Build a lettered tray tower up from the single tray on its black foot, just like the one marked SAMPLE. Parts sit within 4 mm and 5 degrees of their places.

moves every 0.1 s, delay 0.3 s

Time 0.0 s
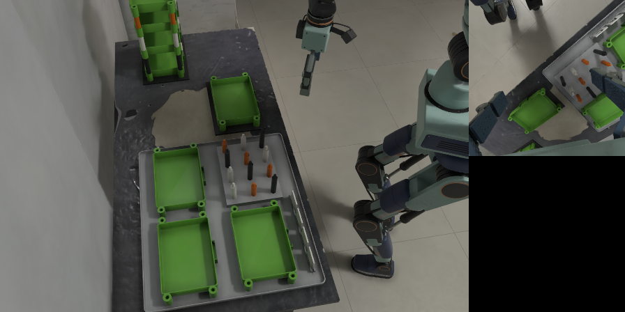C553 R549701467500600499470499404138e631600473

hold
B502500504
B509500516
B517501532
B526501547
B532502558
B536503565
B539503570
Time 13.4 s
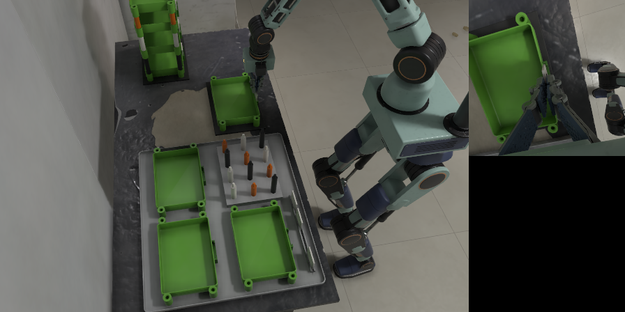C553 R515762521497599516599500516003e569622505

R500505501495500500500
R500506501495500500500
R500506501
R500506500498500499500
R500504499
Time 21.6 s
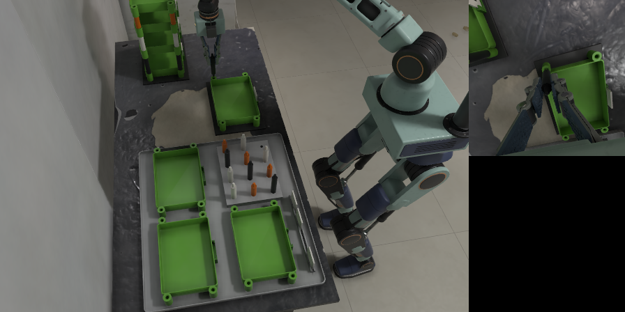C553 R476750545500600500599500516015e556650521

R500503500
R500505500
R500505500
R500505499
R500506499
R500506500
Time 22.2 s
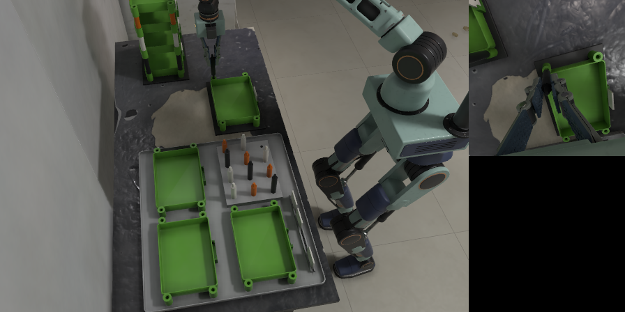C553 R476751545500600500599500516015e556651522

R500506500
R500506500
R500505500
R500504500
R500504500
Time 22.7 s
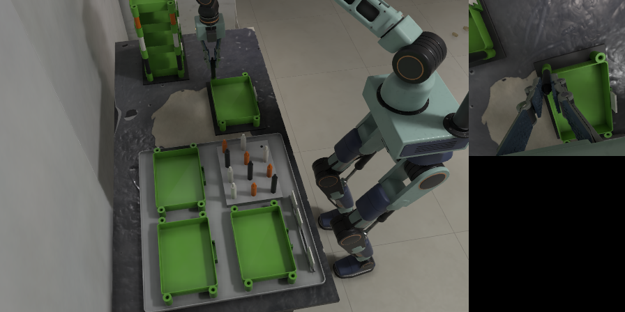C553 R476754545500600500599500516015e555653522

R500503500
hold
hold
hold
R500502500500500500522
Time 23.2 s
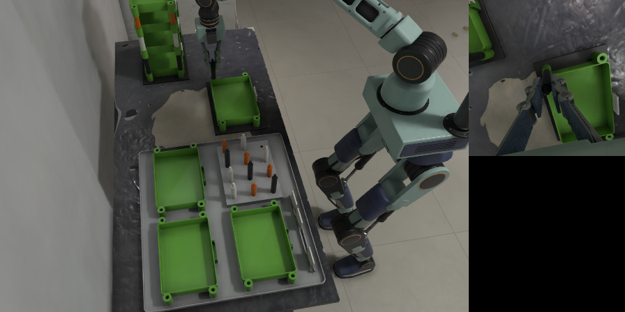C553 R476756545500600500599500516015e555653522

hold
hold
hold
R500498500
R500489499
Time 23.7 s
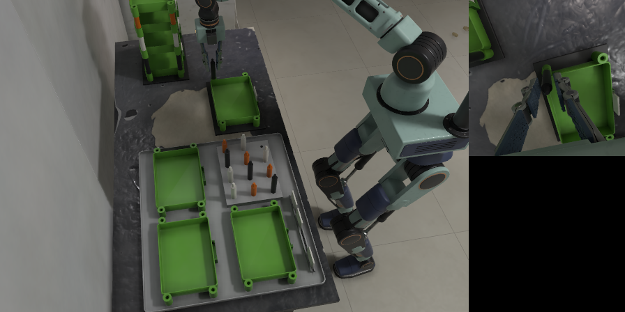C553 R476756545500600500599500516038e555654522

R500478498
R501468491
R503466482
R504472471
R506483461
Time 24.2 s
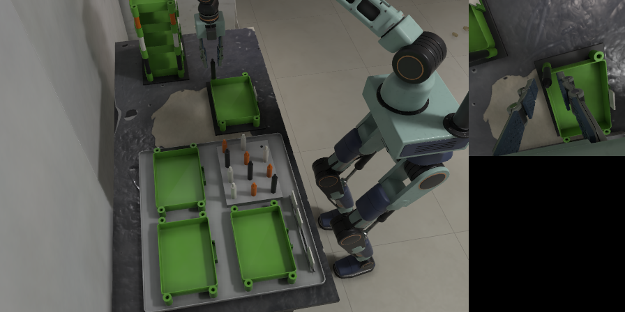C553 R476748544499600500599500516038e556649521

R507494452e506477486
R507500448
R508503446
R508504445
R508503445
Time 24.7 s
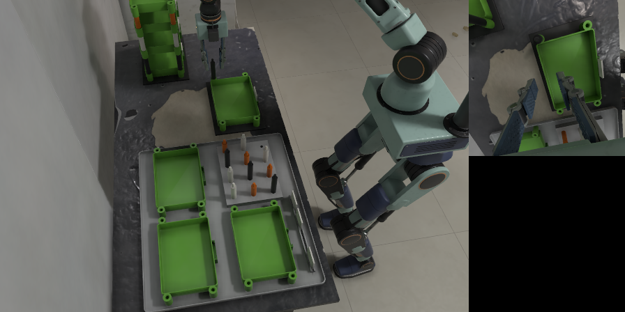C553 R479740522499600500599501516038e560635513

R508503446
R508503445
R507503445
R507503446
R508503445
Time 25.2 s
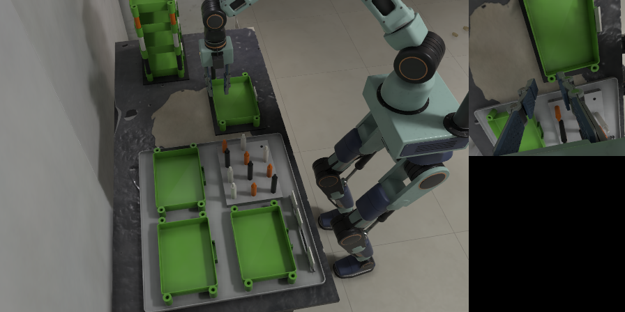C553 R484742492500600500599500516038e560627501

R508503446
R508503446
R507504449
R507506451
R505510465
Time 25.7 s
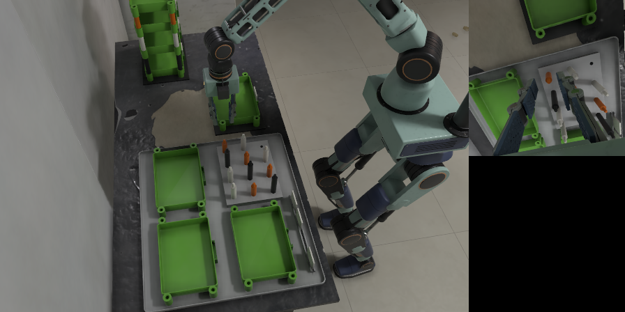C553 R488743462500600500599500516038e557625487

R502512482
R501509494
R500503498
R500500500
hold
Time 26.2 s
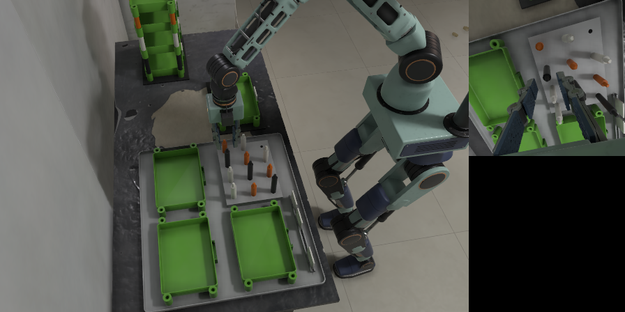C553 R490748446500600500599500516038e554627479

R500501501
R500508500e497505503
R499516500
R499522500
R500524500
R501520500
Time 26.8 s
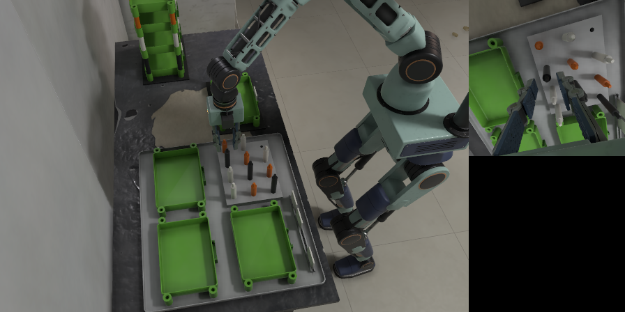C553 R490752446501600500599500516038e552629480

R500514500
R500507500
hold
R500500500
R500500500500499501462
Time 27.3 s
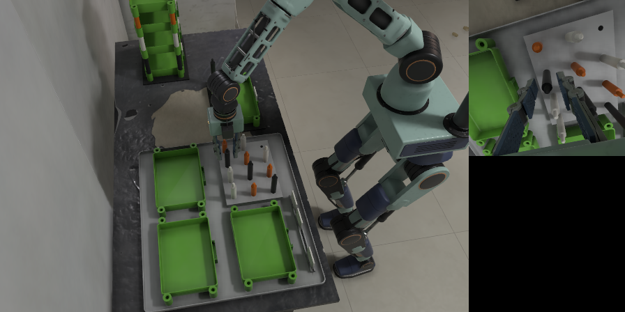C553 R490761446501600500599500516038e549633479

hold
R500500500500500500500
R500500500
hold
hold
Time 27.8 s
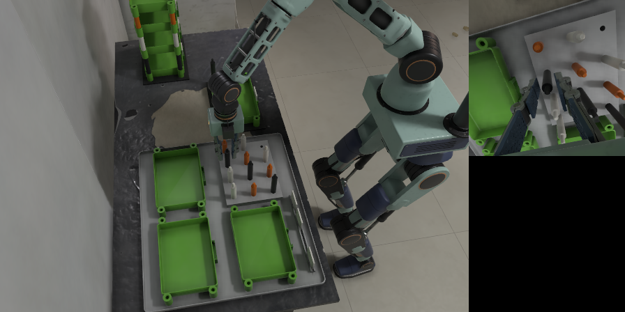C553 R490761446500600500599500516018e549633479

R500495500
R500485500
R500473501
R501465503
R502463509
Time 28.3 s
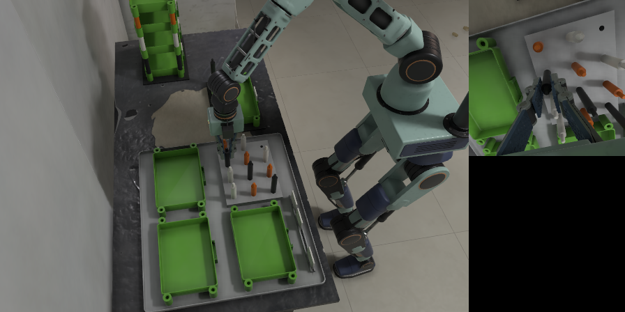C553 R490758447500600500599500516015e550631479

R503466516
R504472522
R504477530
R505482538
R506487545
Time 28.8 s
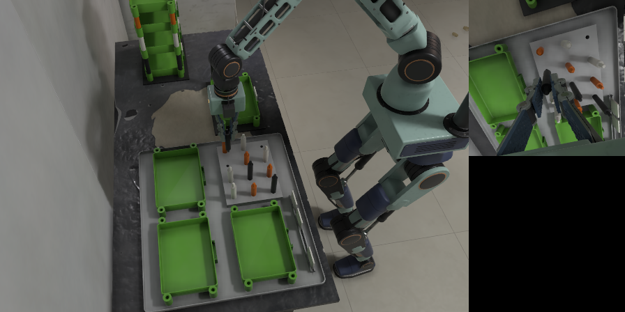C553 R491740453499600500599501516015e559622483

R508492549
R508496552
R508500552
R507504553e509502523
R507505552e508504523
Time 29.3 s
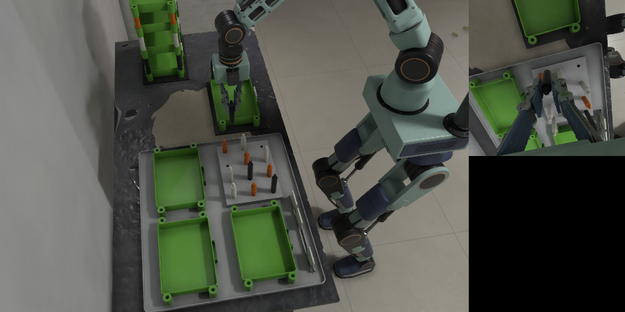C553 R495733477499600499599501516015e568617493

R508507552501500499500e507505522
R508507551
R507508551
R507508551
R508508551
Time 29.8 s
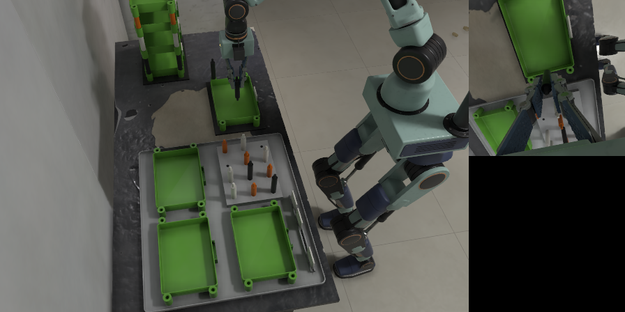C553 R499736505500600500599500516015e573619506

R508508552
R508509552
R507512549
R507515545
R505517536
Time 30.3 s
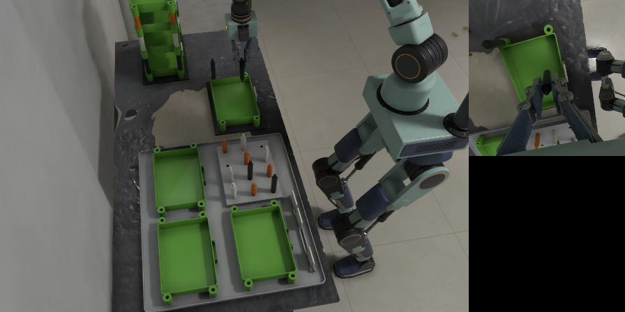C553 R503741534500600500599500516015e576624517

R503517522
R501512510
R500505503
R500501500500500500500
hold
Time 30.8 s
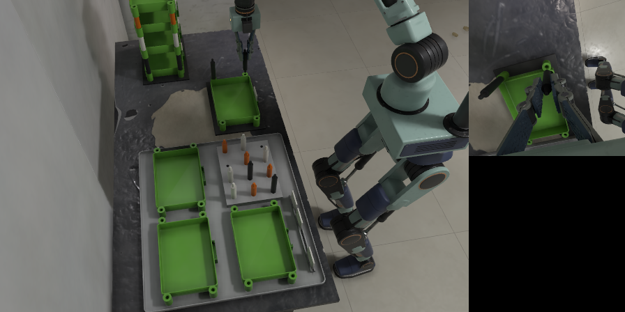C553 R505749550500600500599500516015e576632525

hold
R500501500
R499502501
R499504502
R499505501
R500505500
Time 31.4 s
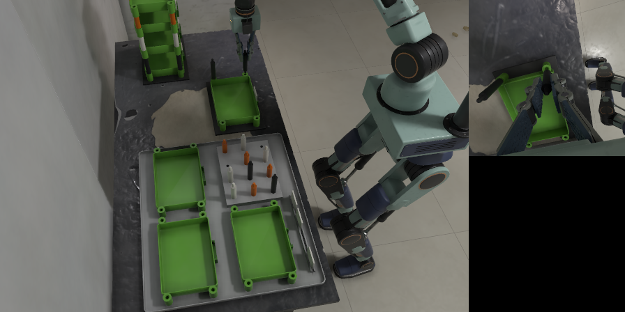C553 R505750550500600500599500516015e575632526

R500505500
R500506500
R500506500
R500505500
R500505500
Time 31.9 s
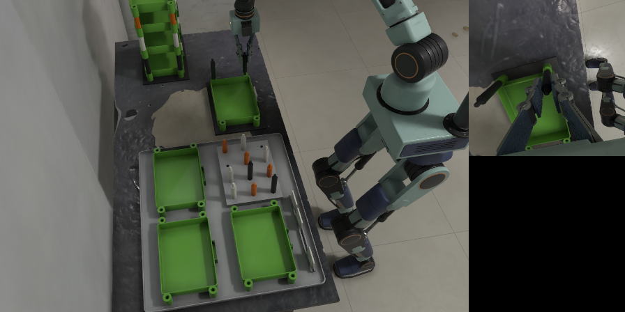C553 R505753550500600500599500516015e574634526

R500505500
R500505500
R500503500
hold
hold
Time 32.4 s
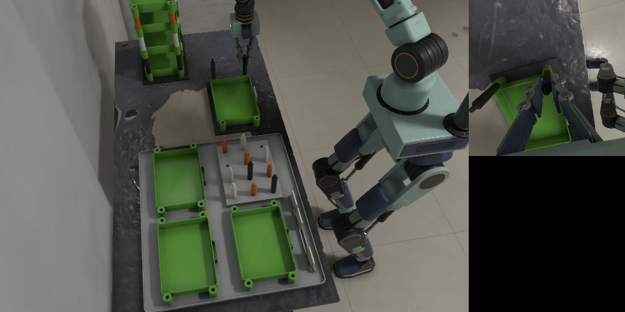C553 R505756550500600500599500516015e573635527

R500501500500500500522
hold
hold
R500500500
hold
hold
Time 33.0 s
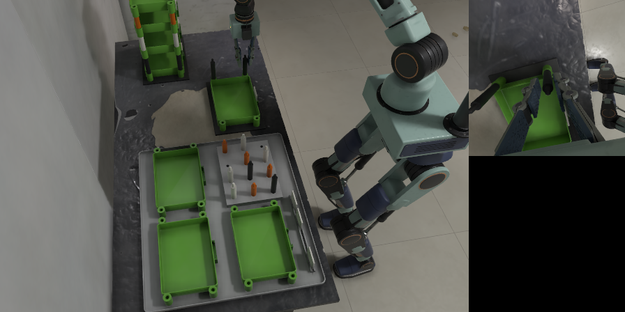C553 R505756550500600500599500516038e573635527

R500495499
R500485499
R500474495
R501467489
R501466480
R500471470
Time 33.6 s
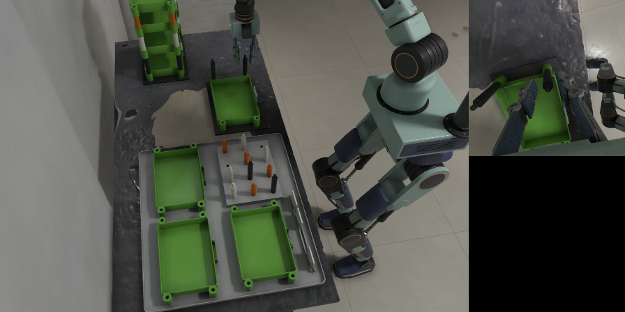C553 R505752550500600500599500516038e575632525

R500480461
R501488454
R501495449
R502500447
R501503448e498491483
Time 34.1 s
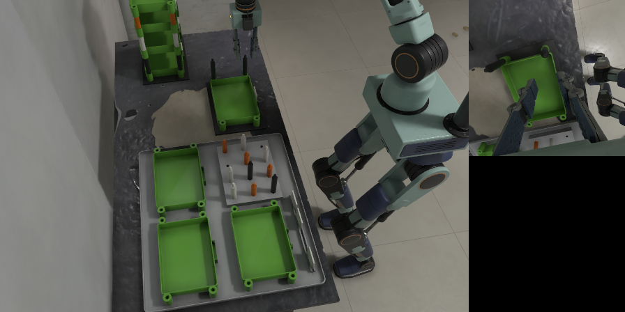C553 R505737535500600501599500516038e579620515

R501504448
R501505448
R501505447
R501505448
R501505448
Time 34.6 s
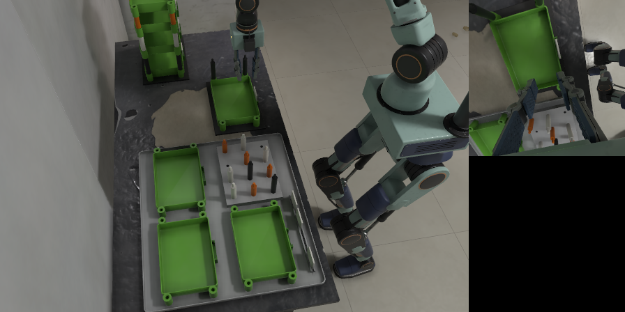C553 R506737506500600501599500516038e577615504

R501505447
R501505447
R502505448499500501500
R501505448
R501505449
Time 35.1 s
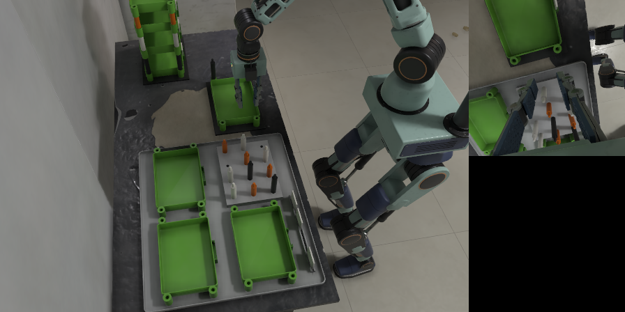C553 R507740477501600501599499516038e572614492

R501505447
R501505449500500500500
R501507452
R501510460
R500512475
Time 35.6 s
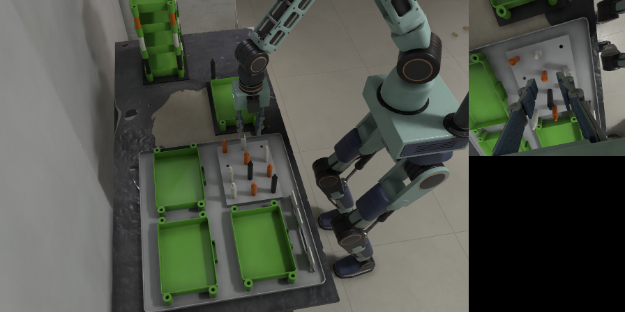C553 R508743449500600500599500516038e566616480

R500510488
R500505496
hold
hold
hold
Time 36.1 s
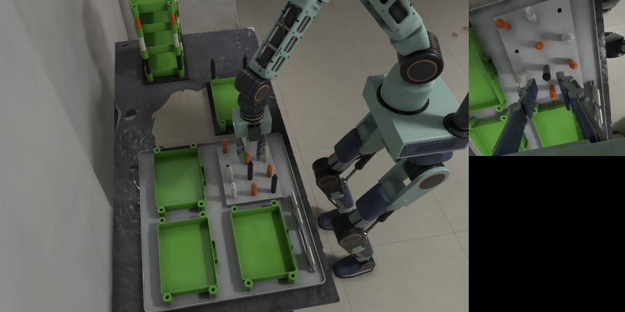C553 R508748434500600500599500516038e561619473

R500509501
R500518501
R500524501
R499524500
R500520501
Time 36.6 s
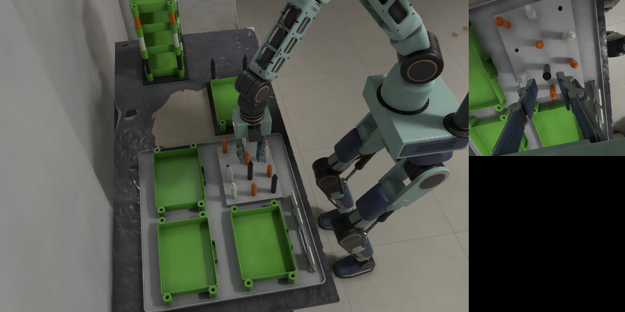C553 R508751434500600500599500516038e559621473

R500513500
R500506500
hold
hold
R500500500500500500462
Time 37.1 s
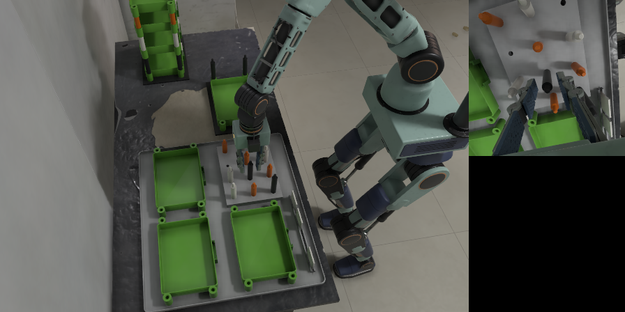C553 R508761434500600500599500516038e554625471

hold
hold
hold
hold
hold
R500498500
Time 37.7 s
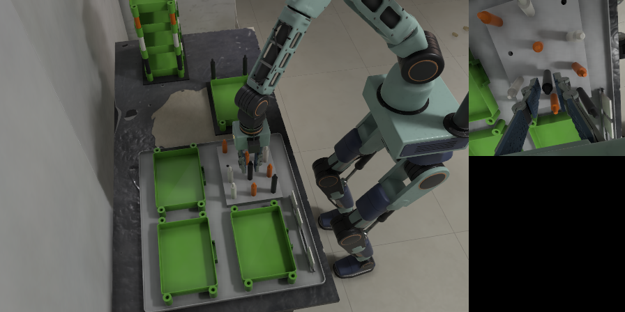C553 R508761434500600500599500516016e554625471

R500489500
R500479500
R500469502
R499463504
R497464508e517486512
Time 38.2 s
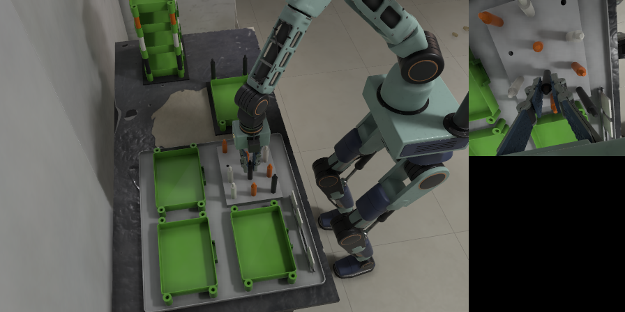C553 R508758434500600500599500516015e557623472

R495469512
R492476518
R490481523
R488488528
R486494532
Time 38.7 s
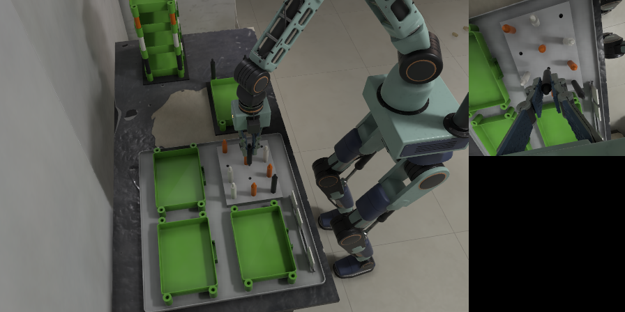C553 R506740438500600500599500516015e565616478

R484499537
R483503540
R481507544
R480510546
R480512547
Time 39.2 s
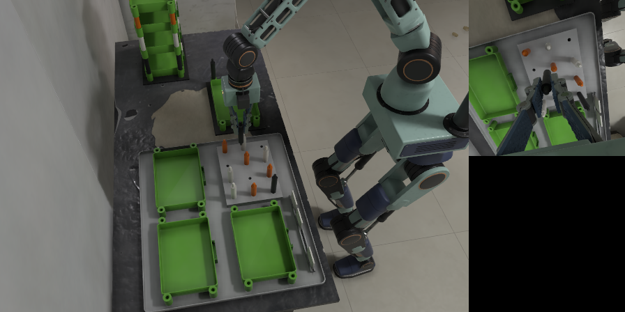C553 R499736455500600500599500516015e566617486

R481514545
R483517540
R485519536
R489518525
R494515513
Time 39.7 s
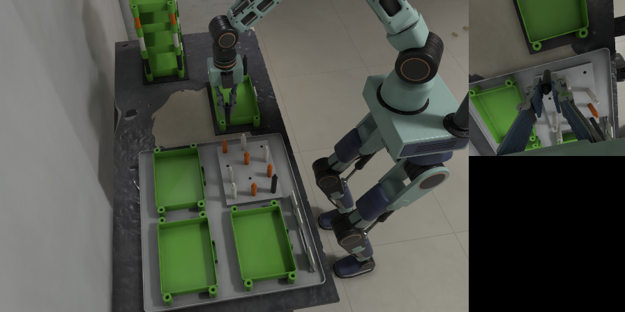C553 R488742480500600500599500516015e560625497

R498508504
hold
hold
R500500499
hold
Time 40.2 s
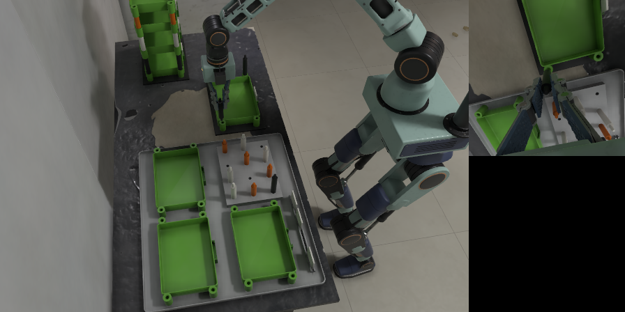C553 R484749489500600500599500516015e557630500

hold
R501501500
R502503500
R502505500
R502505500
R501505500
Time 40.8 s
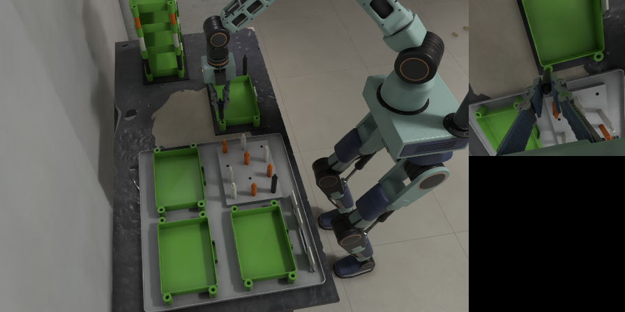C553 R485750489500600500599500516015e557630500

R500505500
R499505499
R499505500
R500506500
R500506500
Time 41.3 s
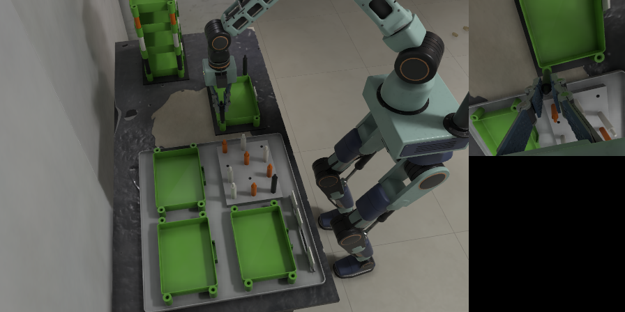C553 R485753489500600500599500516015e556631500

R500505500
R500505500
R500504500
R500503500
hold
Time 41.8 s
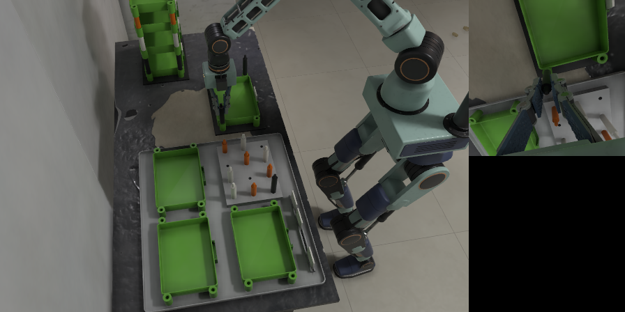C553 R485756489500600500599500516015e555633500

hold
R500500500
hold
hold
hold
R500500500500500500522
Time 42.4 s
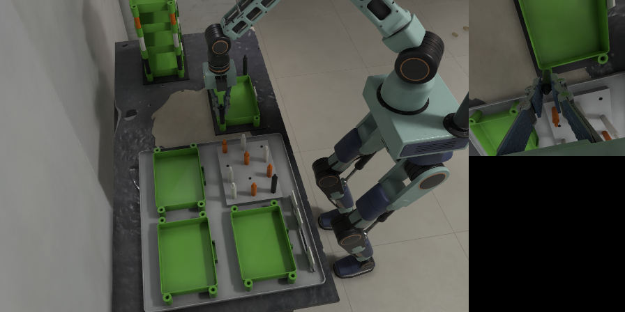C553 R485756489500600500599500516015e555633500

hold
hold
hold
hold
hold
R500497500
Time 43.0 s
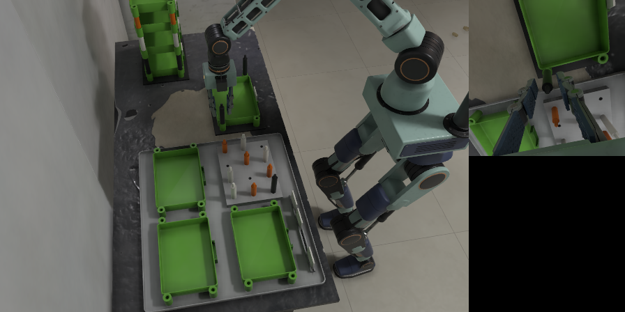C553 R485756489500600500599500516038e555633500

R500488499
R502478497
R505471493
R508468487
R511471481
R514477475
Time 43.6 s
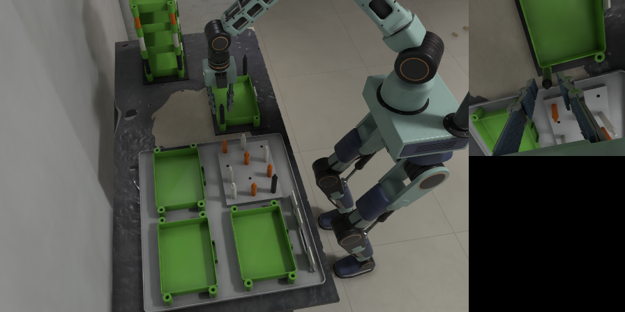C553 R486749488499600500599501516038e559628499

R519485469
R522491464
R525497458
R526502456
R527506454
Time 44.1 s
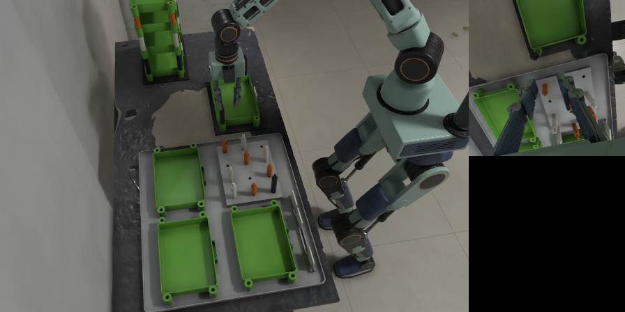C553 R494737475499600500599501516038e567618491

R527508455
R528508455
R527508454
R527509453
R527510455
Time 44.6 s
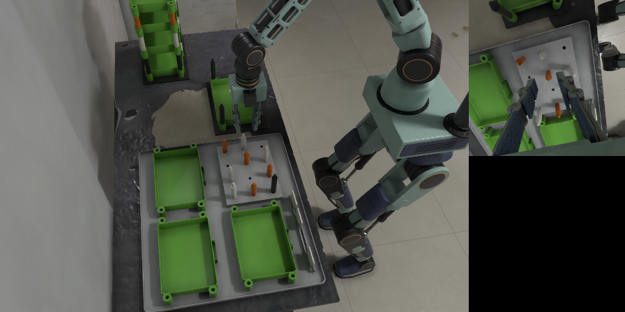C553 R508739451500600501599500516038e570613480

R526510457
R523512462
R515514474499500500500
R508513488
R503507496
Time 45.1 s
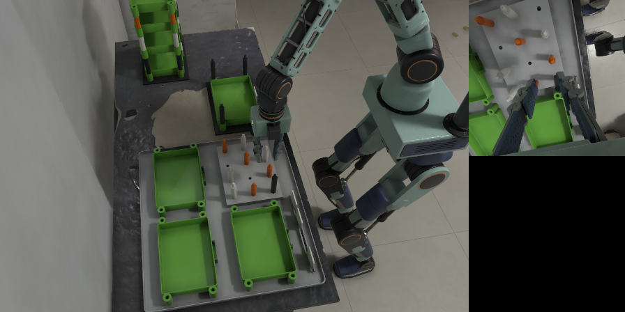C553 R523744427500600501599500516038e569613467

hold
hold
R500509500
R500518501
R500523501
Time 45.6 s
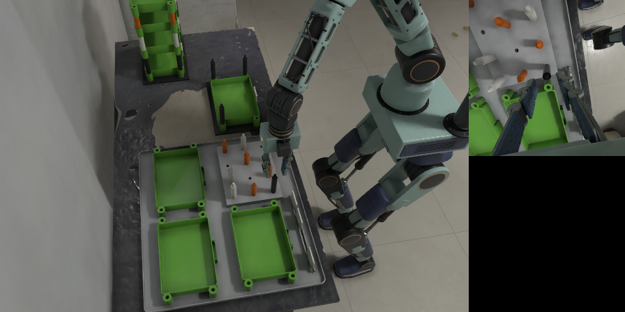C553 R526748422500600500599500516038e568614465

R499523500
R500519500
R500513500
R500506500
hold
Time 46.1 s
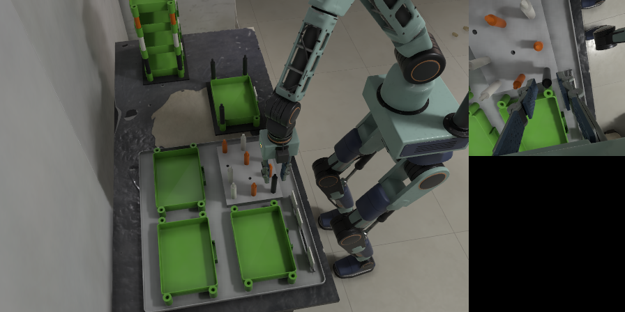C553 R526758422500600500599500516038e561619462

R500500500
R500499501500500500462
hold
R500500500
hold
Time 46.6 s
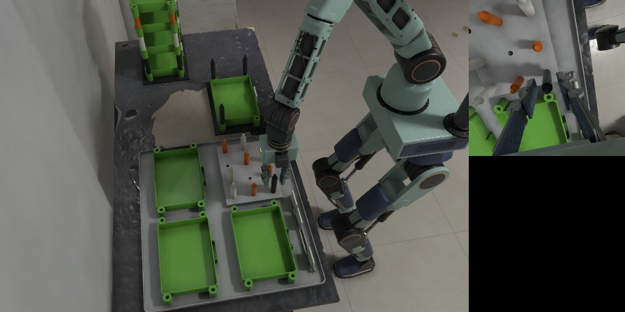C553 R526761422500600500599500516037e561620462

hold
hold
R500498500
R500489500
R500478500
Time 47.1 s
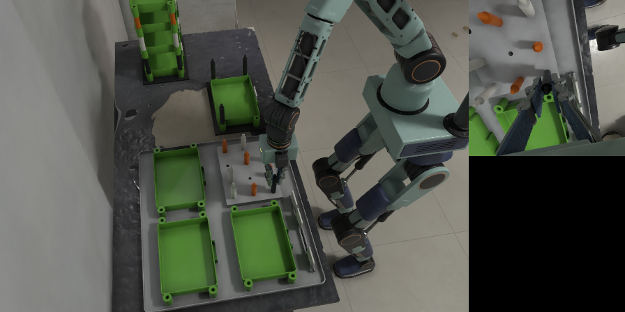C553 R526761422500600500599500516015e561620462

R500468502
R499463505
R499465511
R498469516
R497474524
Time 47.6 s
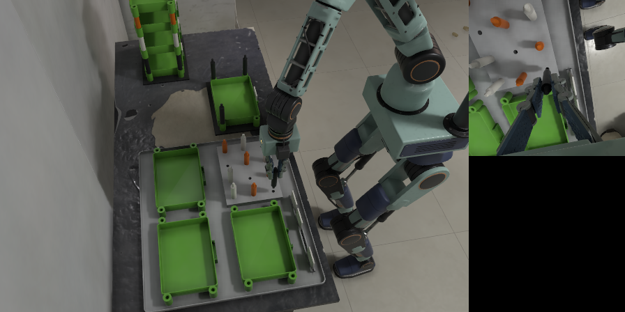C553 R526748423500600500599500516015e568613466

R495479530e517491518
R494485537e514493519
R494489542
R493494547
R493498550
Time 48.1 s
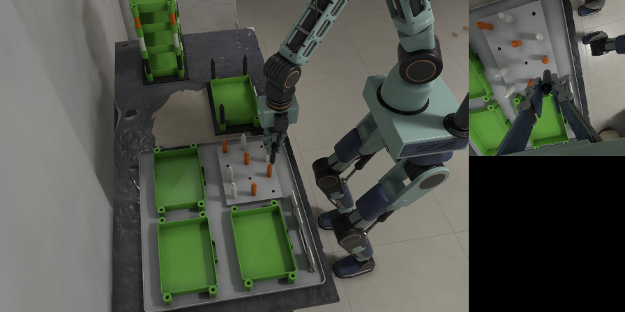C553 R524734437500600500599500516015e579607475

R492502551
R492505552
R492508552
R492509551
R492513549
